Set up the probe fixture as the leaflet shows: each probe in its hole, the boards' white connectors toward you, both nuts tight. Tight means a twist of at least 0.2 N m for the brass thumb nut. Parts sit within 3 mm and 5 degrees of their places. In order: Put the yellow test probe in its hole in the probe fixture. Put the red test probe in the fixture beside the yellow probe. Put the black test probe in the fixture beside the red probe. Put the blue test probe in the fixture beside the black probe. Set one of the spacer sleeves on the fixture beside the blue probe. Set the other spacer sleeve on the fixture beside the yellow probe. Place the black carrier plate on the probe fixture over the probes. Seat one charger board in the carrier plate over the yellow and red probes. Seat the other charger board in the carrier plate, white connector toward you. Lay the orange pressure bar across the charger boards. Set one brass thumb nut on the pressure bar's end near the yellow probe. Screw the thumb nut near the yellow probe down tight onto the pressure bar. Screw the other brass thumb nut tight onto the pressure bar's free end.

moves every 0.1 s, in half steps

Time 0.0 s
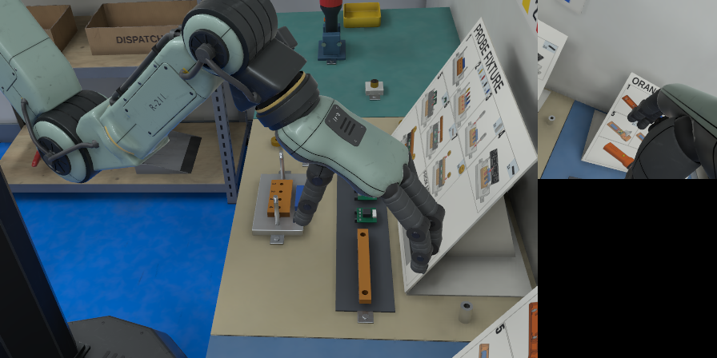C539 R517618373500600500592500462115t519487648i527625649m505626650r484626645e431613418

hold
Rm500498500
Ri497500500m500477498r500488501
Ri495500500m501448482r500451492
Ri493500499m502435455r502430465
Rm502453450r503440438
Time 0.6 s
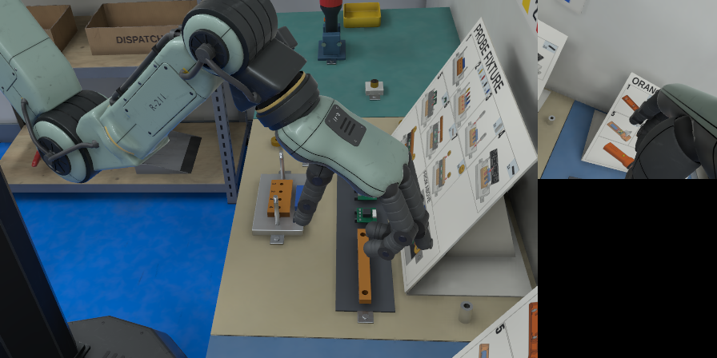C539 R517618373500600500592500462086t519487648i521622649m506563619r484563624e431613418

Rm502480464r504472445
hold
Rm500498492r500500491
Ri500501500m500500494r500500497
R499500513t500503501i500497500m500500496
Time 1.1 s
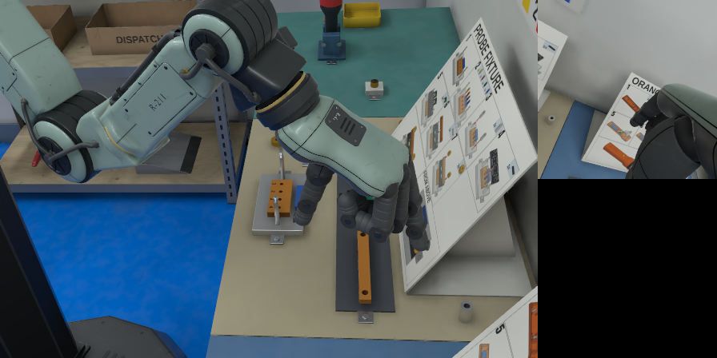C539 R517618373500600500592500462081t520487648i520621650m508553590r487549580e431613418

R497498536t500507501i500494500
R495504565500498500500t500510501i500491500
R492514589t500511500i500490500
R492522601500496500500t500510500i500490500
R492526603t500510500i500489500
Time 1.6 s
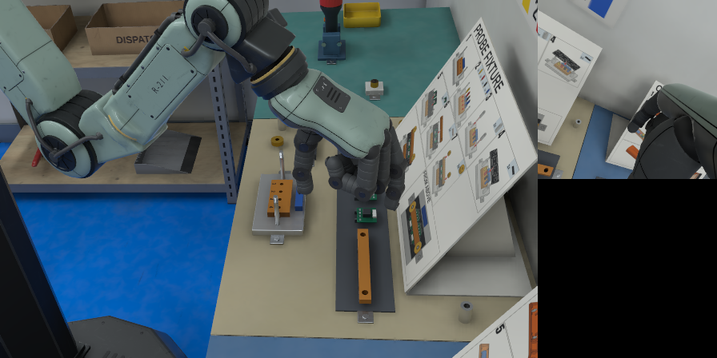C539 R515622395500600500593499464058t520502649i520606650m508553590r487549580e427618428

R492530603502498501500t500511500i500489500
R493532602502498501500t500511500i500489500
R493532602502496501500t500511500i500489500
R493532602t500510500i500489500
R492534603500496500500t500510500i500489500
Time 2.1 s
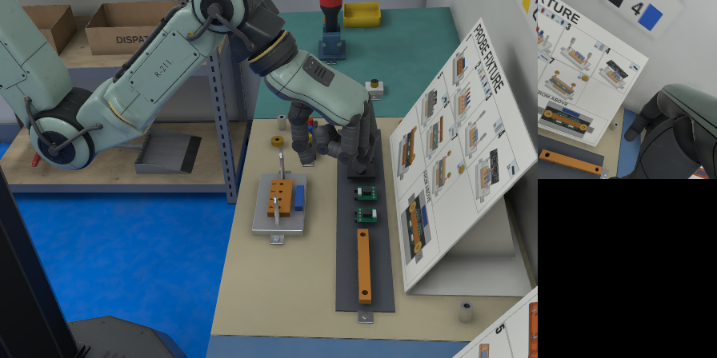C539 R513630423500600500594500466033t520518649i520588650m508553590r487549580e418625442

R492536603t500510500i500489500
R492536601502498501500t500510500i500493500
R493536599502496501500t500510500i500495500
R494536600t500506500i500498500
R493538602t501508498i502488497m500500498r500500499
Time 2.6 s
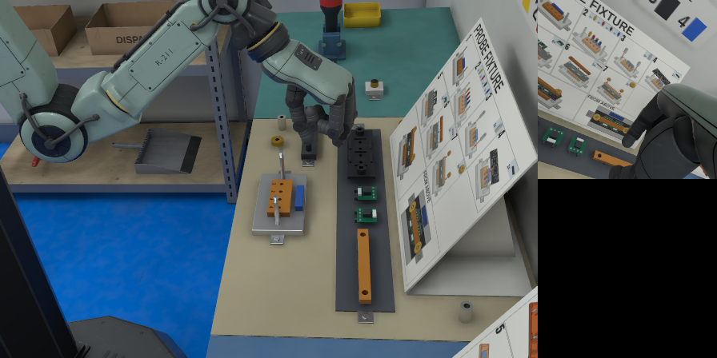C539 R511640451500600499595500468015t520532649i520579650m508553590r487549580e409629452

R493538602501498498500t499500500i500498500m500500499r499500500
R492538601503496499500t500502500m500500501
R493540599502496501500t500506499i500496499m500499500r500500499
R494542597t502522494i503479493m500500496r500500497
R494542597501498498500t500501500i500502500m500501500r501500500
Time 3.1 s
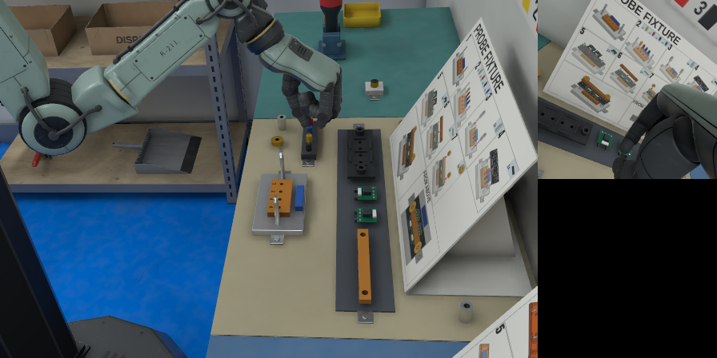C539 R509652478500600499595500470000t521546646i523563646m508552587r486549577e405630459

R493542599501496498500m500500502
R494546597502496501500i498513504m500500503r500500502
R495548596
R495552591503498499500
R495556584501496498500
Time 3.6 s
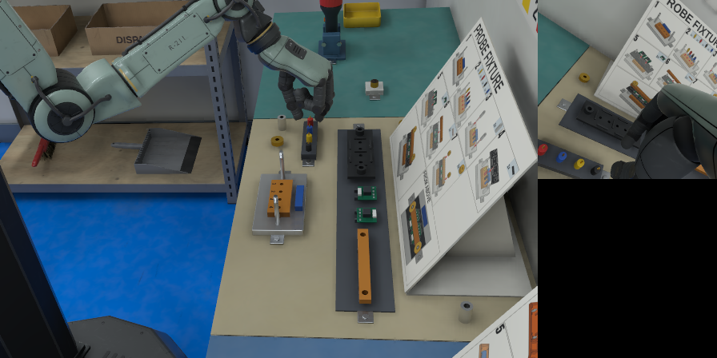C539 R508665505500600500596500473009t520536648i521577650m508552590r486549579e405629466

R497554562
R499546532
R499530509
R500512500
hold
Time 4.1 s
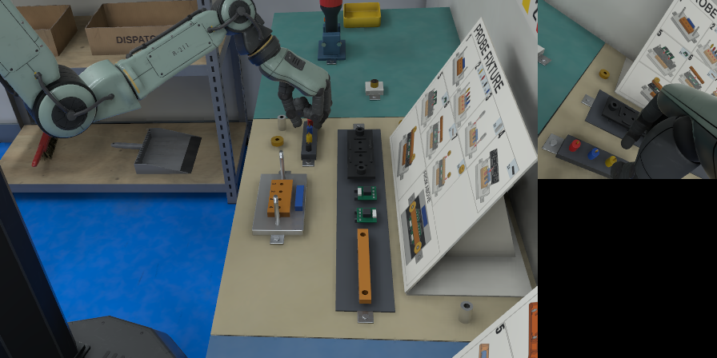C539 R507674511500600500596500474010t520536648i521577650m508552590r486549579e405628469

hold
R501518498
R504536498
R504538498
R501530498
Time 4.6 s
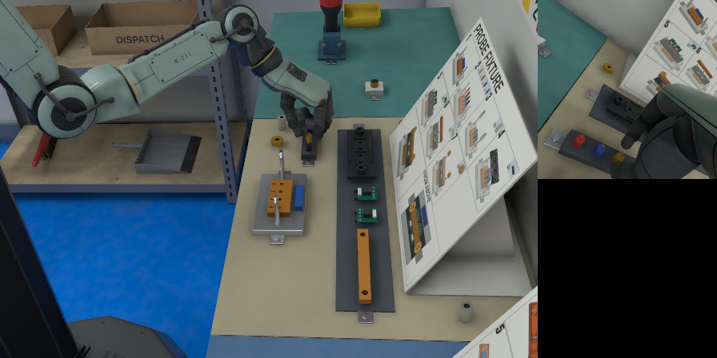C539 R508681511500600500596500474010t520536648i521577650m508552590r486549579e405628468

R500518500
hold
R500498500
hold
Ri500497500
Rt500504501i501494500
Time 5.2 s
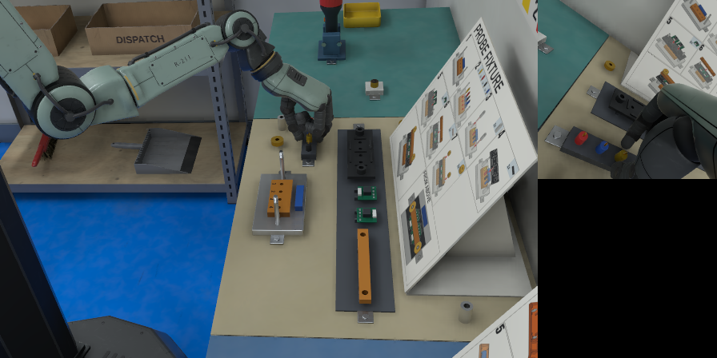C539 R508682511500600500596500474009t520536648i521576650m508552590r486549579e405628468

hold
Rt500504500i501494500
Rt499506500i500494500
Rt499506500i500494500
Rt500501499i500498499
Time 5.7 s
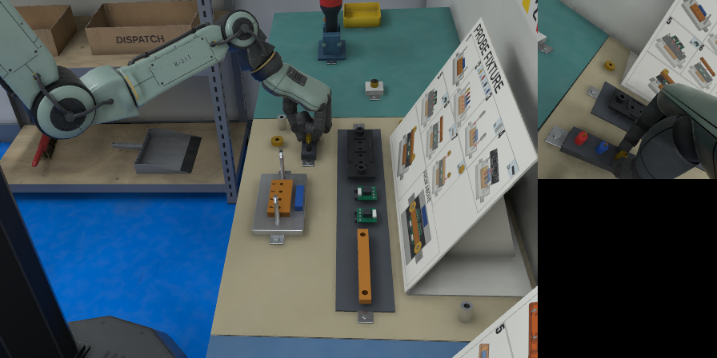C539 R508682511500600500596500474000t519541650i521569651m508552590r486549579e405628468

Rt501505498i501494498m500500499r500500499
Rt502509496i502490496m500499496r500500496
Rt501512496i502488495
R500496500i502488496m500500496r500500496
R498480499m500500496r500500497
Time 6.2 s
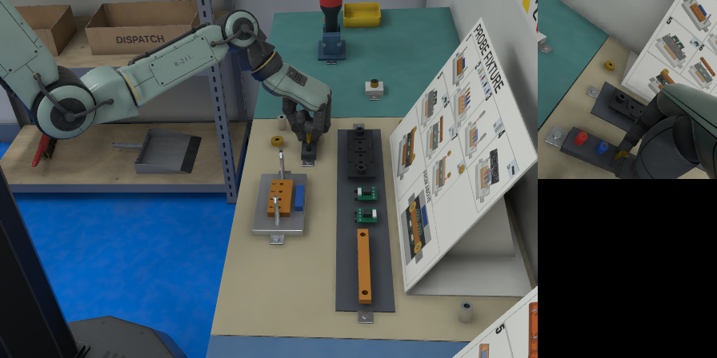C539 R508682511500600500596500474000t519542648i522567650m508552586r486549575e405628468

R498460496m500500496r500500497
R487442483t502511497i502488496m500500496r500501497
R474432465
R468432445m500500496r500501497
R470440427
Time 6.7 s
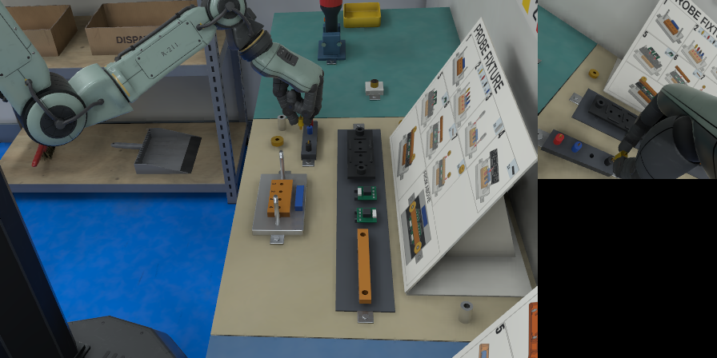C539 R503666504501600500596499474000t519542648i522567650m508552580r486550571e401630465

R474454413m500500497r500501497
R477472408m500501498
R476498405
R476524410m500501498r500501499
R476552433
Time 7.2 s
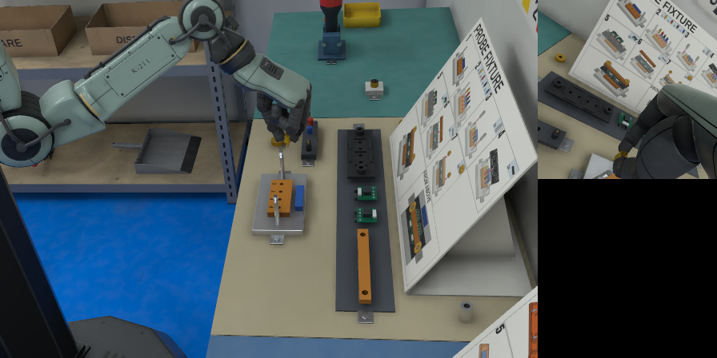C539 R497662479500600500597500474000t519542648i522567650m508553577r486551568e390632455

R477570462
R483564482
R491546495
R497524501
hold
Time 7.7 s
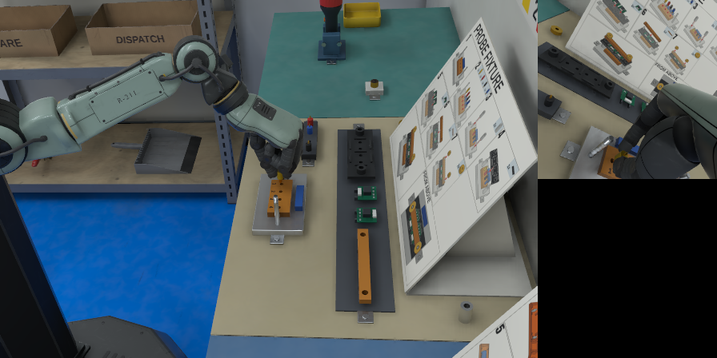C539 R493676474500600500596500474000t519542648i522567650m508553576r486551567e382633453

R500500500
hold
hold
R500500500499500497500
R499502502499500494500
R499502502500500493500
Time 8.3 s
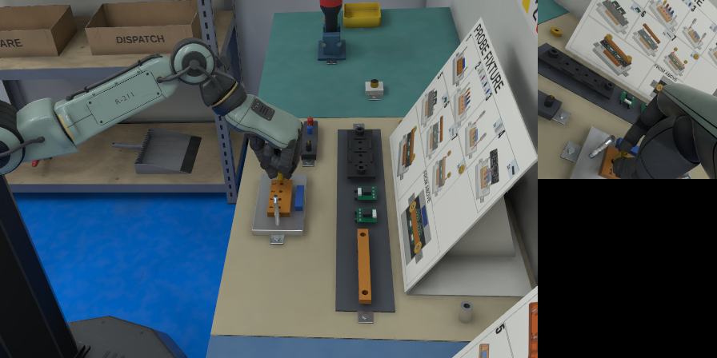C539 R493676474503600499596497474000t519542648i522567650m508553576r486551567e381633452

hold
R500506500499500497500
R500512500
R498518499
R500516500
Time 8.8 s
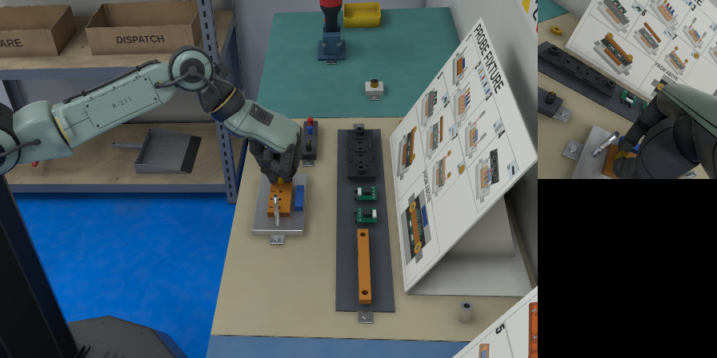C539 R493679474505600499596495474000t519542648i522567650m508553576r486551567e379633452

R500510500
hold
hold
Rt502506499i501494498
R500500500t500499500i500499500
Ri500501500
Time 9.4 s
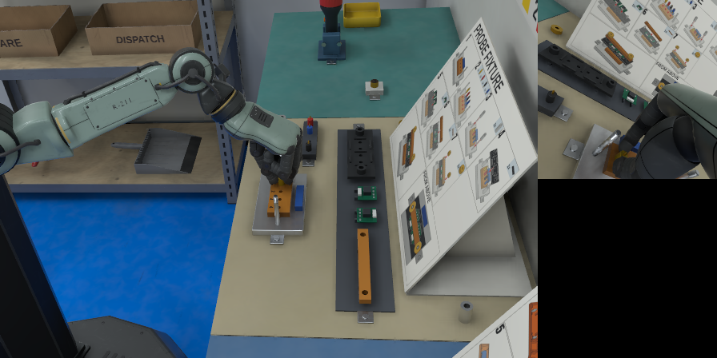C539 R493679474505600499596495474001t519541649i522569651m508553576r486551567e379633452

hold
Rt500499500i500501500
hold
Rt500494500i499505499m500500501r500500501
R500498500t500492500i498509499m500500502r500498505
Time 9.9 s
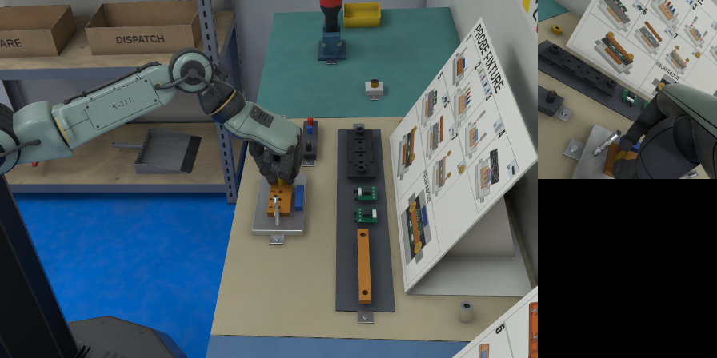C539 R493679474505600499596495474005t519538648i521572650m508553576r486551568e379633452

R497478501t501491500i499508499m500499509r500499506
R497454505t500496500i499504500m500499506r500499506
R500434523t500501500m500497506r500499506
R504426547t500504500i500499500m500498505r500499506
R517442574501500503500m500499504r500499504
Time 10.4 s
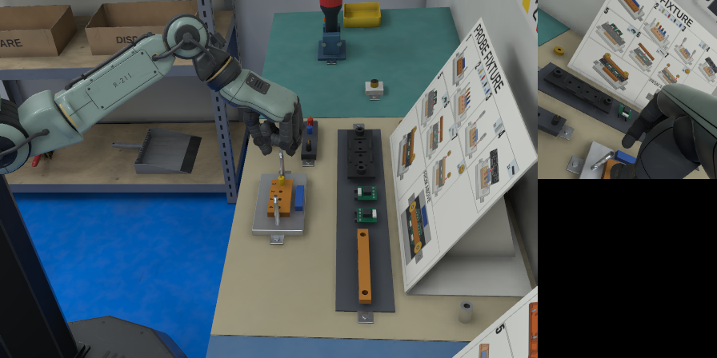C539 R493664481505600499596495474010t519534648i520578650m508550586r486549578e382633453

R530466596i500499500
R538486606500500504500m500501502
R541498605r500500501
R542508603501500503500m500501502
R540518602502500504500
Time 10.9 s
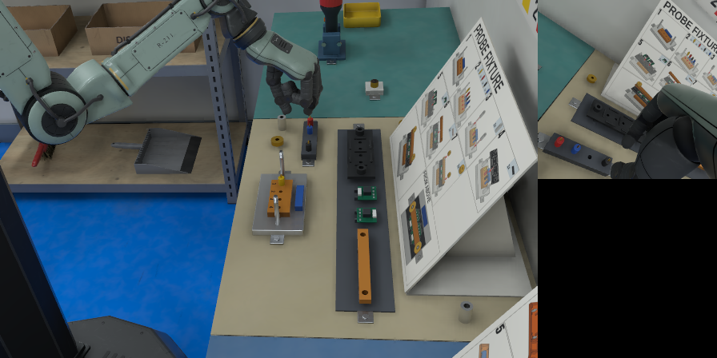C539 R504663510502600499596498473010t520536648i521577650m508551589r486549580e402630466

R538528599m499501501
R532536588503500502500
R521540558
R509540524
R500526504
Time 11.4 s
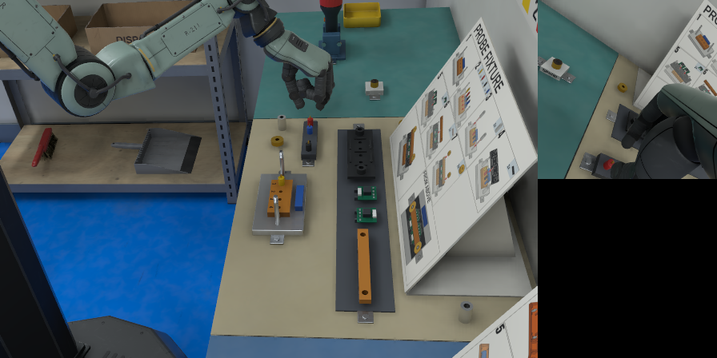C539 R509673526500600500596500473010t520536648i521577650m508552589r486549580e412624477

R498508499
hold
R501500498500500500500
R501504498
R501520498
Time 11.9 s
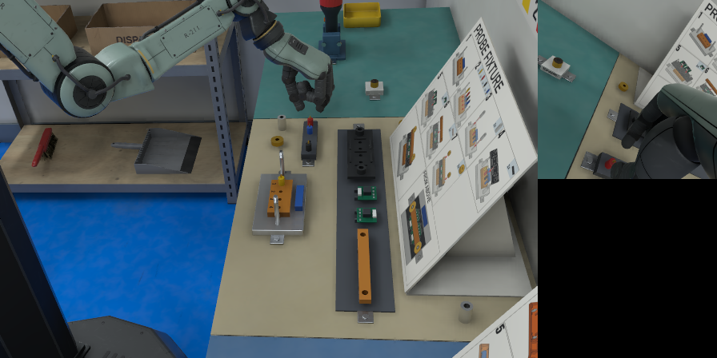C539 R510674526500600500596500473010t520536648i521577650m508552589r486549580e412625477

R499536497
R499538497
R500532500
R500518500
hold
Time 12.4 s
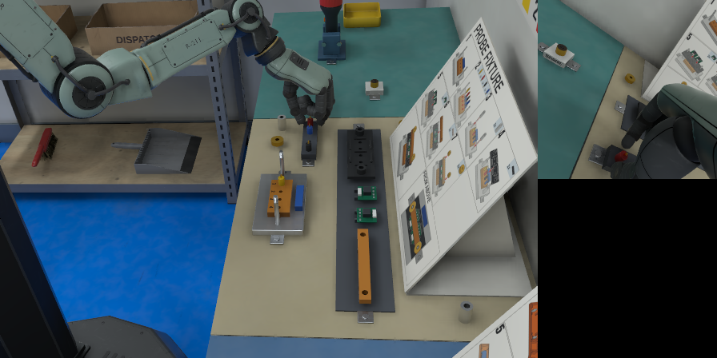C539 R510682526500600500596500473010t520536648i521577650m508552589r486549580e411625477

R498500499
hold
Ri500499500
Rt500504500i501496500
hold
R500500500i500496500
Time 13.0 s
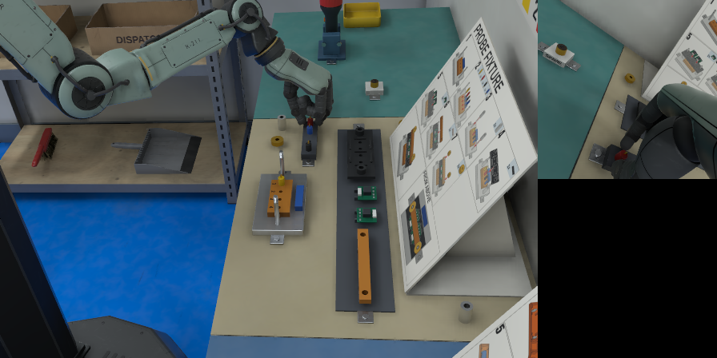C539 R509682526500600500596500473005t520539648i522574650m507552589r486549580e411625477

Rt500503500i500496500
Rt500503500i500496500
Rt499503500i500496500
Rt499503500i500496500
Rt500501500i500498500
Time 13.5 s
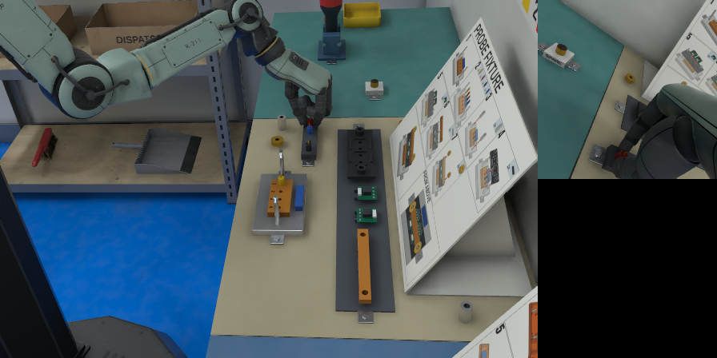C539 R509682526500600500596500473000t519541649i521570651m507552589r486549580e411625477

Rt501505498i501495498m500500498r500500498
Rt502509497i502491496m501500496r500500496
Rt502511496i502490496
R500496500m500500496r500500496
R498480499t501510497m500500496r500500497
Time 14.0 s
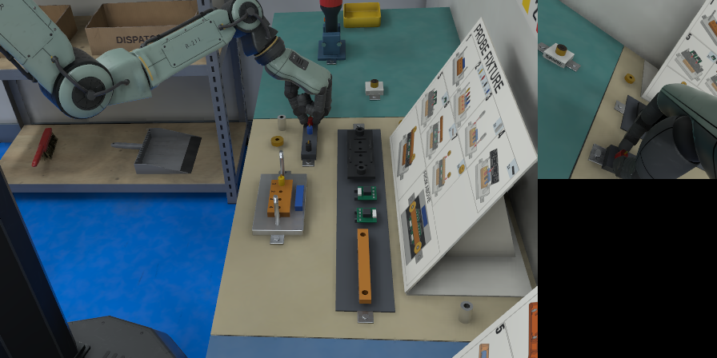C539 R509681526500600500596500473000t520543648i522569650m508552584r486549575e411625477

R497460493m500500496r500500497
R486442473m500500496r500501497
R477434450
R473440429m500500496r500501497
R474448413
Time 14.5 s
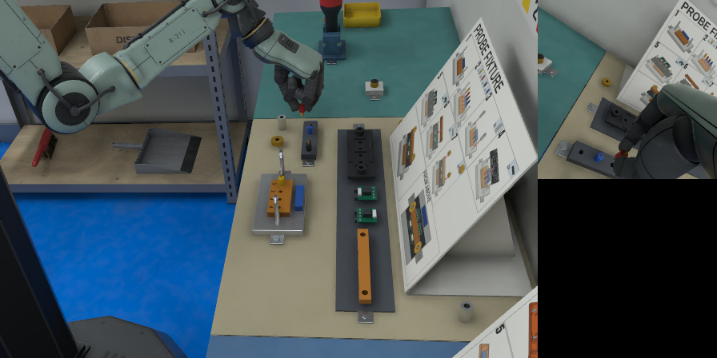C539 R504666514501600501596499473000t520543648i522568650m508552579r486550571e406628471

R478460402m500501497r500501497
R482470400
R482482397
R480494396t502510497m500501499r500501499
R478510395
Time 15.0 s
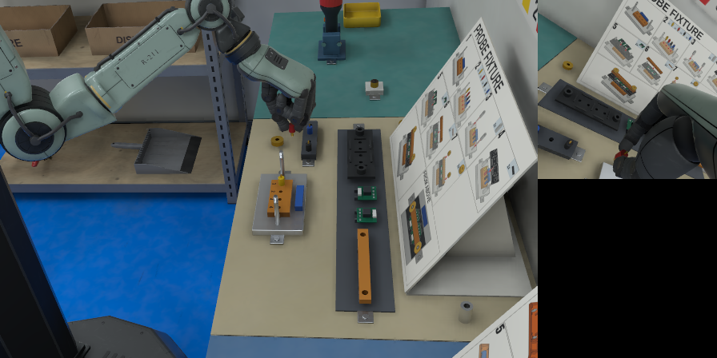C539 R499660486500600501596500473000t520543648i522568650m508554576r486551568e395632459

R477526401
R475548419
R474562439
R481558467
R490546486
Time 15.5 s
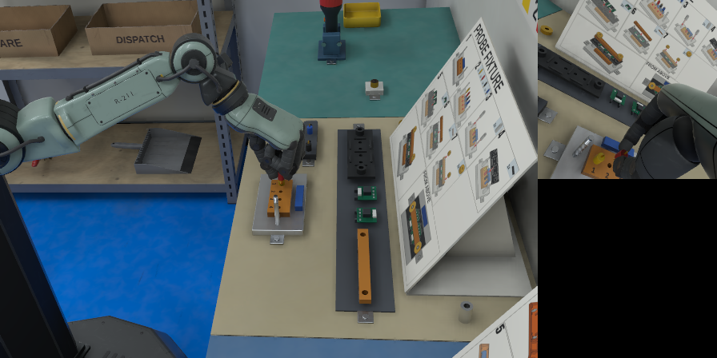C539 R493673469500600501596500473000t520543648i522568650m508554576r486552568e381633452

R496526495
hold
hold
hold
R498502503497500498500
R497504505494500494500
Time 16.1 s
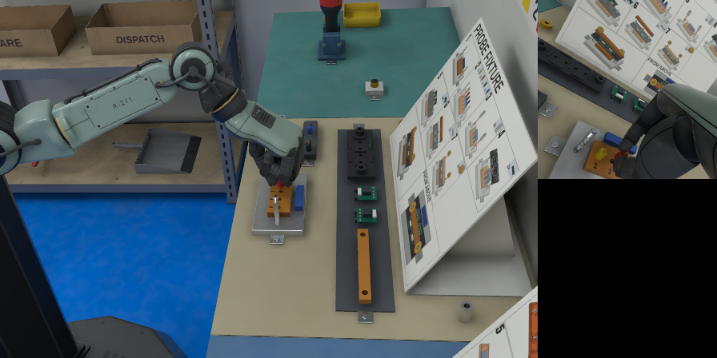C539 R493676469501600499596499473000t520543648i522568650m508554576r486552568e380633452

R498508503
R500512500
R500516500
R500518500
R500510500
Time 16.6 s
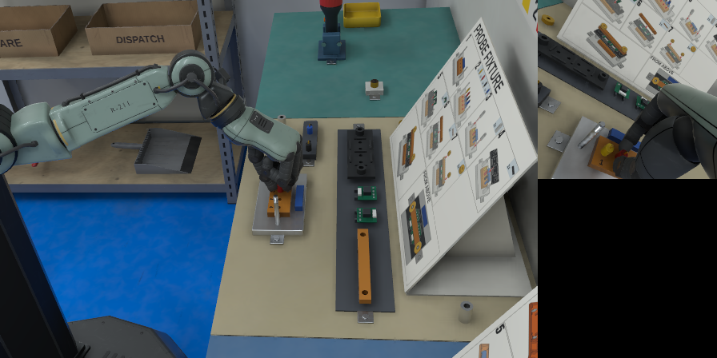C539 R492679469503600498596497473000t520543648i522568650m508554576r486552568e378633452

hold
hold
Rt502507498i501493498
Rt500502499i500498499
Rt500499500i500501500
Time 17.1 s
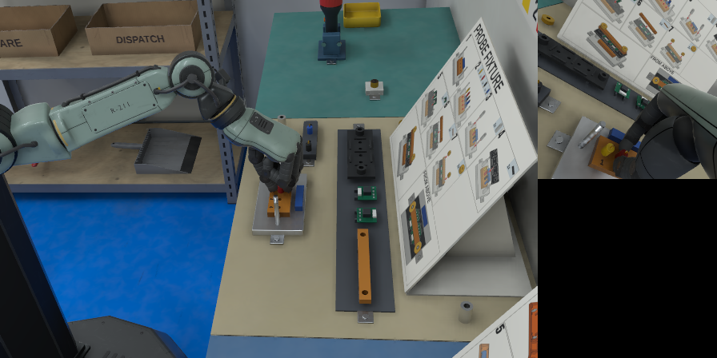C539 R492679469503600498596497473000t520543648i522570650m508554576r486552568e378633452

hold
R500500500t500499500
Rt500498500i500501500
Rt500496500i500503499
R500498500t500495500i499504499
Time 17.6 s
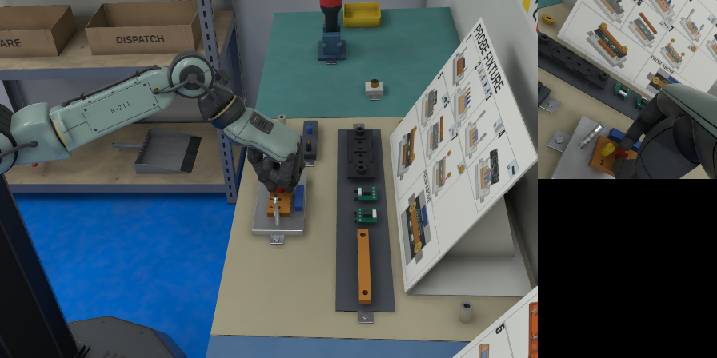C539 R492679469503600498596497473004t520540647i522572649m508554576r486552568e378633452

R499480502i499503500
R500460504m500500502r500499502
R501442524t500499501i500502501m500498505r500498506
R506436548m500499509r500499506
R518446570501500503500i500501500m500499505r500499507
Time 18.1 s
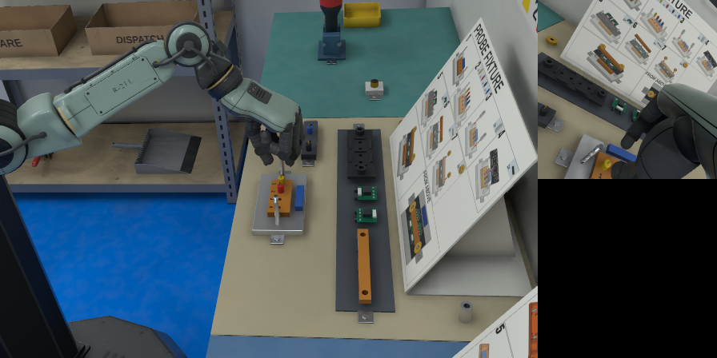C539 R493667476503600498596496473009t519536648i521576650m508553582r486550573e382633453

R533462587502500504500i499501500m500500503r500499506
R545484591502500504500t500499500m500500503r500498505
R550502590502498504500r500499503
R548522582
R540538569503500502500m500500503
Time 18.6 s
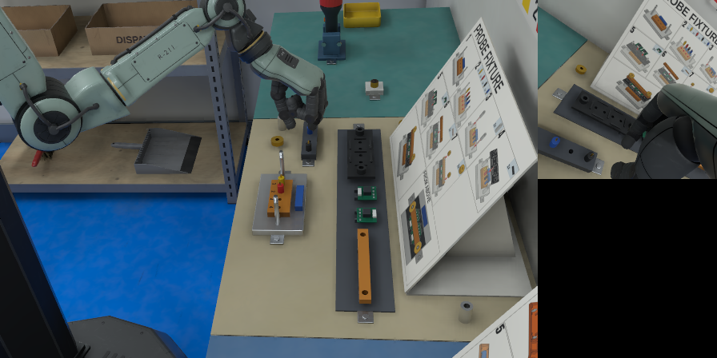C539 R505667500500600499596500473010t519535648i521577650m508552586r486548579e400630463

R523544543
R508540517m500500503
R501524503
hold
hold
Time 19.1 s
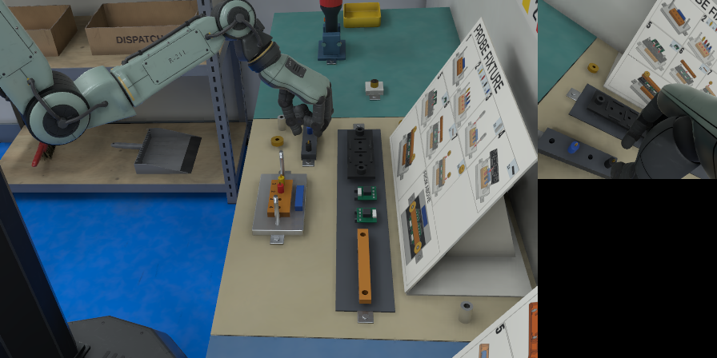C539 R507673504500600500596500473010t519535648i521577650m508552589r486548579e403629466

hold
R500520500
R500538500
R501542498
R501532498
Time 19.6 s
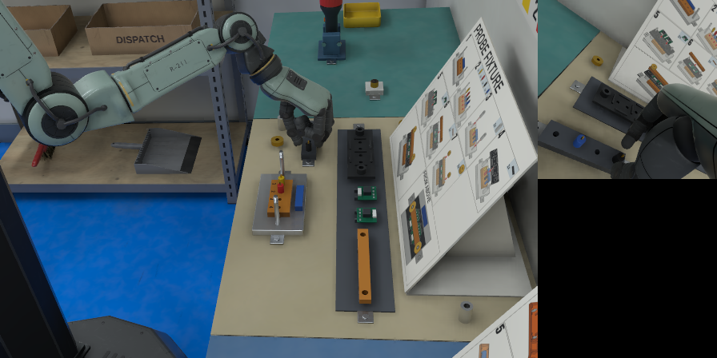C539 R507681504499600500596501473010t519535648i521577650m508552589r486548579e403629465

R500518500
hold
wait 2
Rt500503500i500497500
Rt500504500i500496500
Rt500504500i500495500
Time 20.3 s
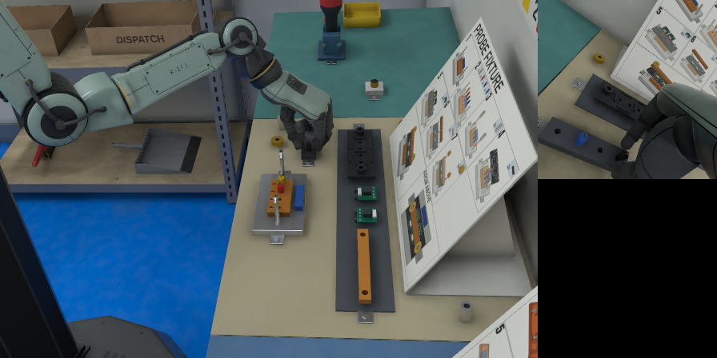C539 R507682504500600500596500473007t519538648i521575650m508552589r486548579e403630465

Rt500504500i501495500
Rt500504500i501495500
Rt500504500i501495500
Rt500501500i500497500
Rt500503499i500496499m500500499
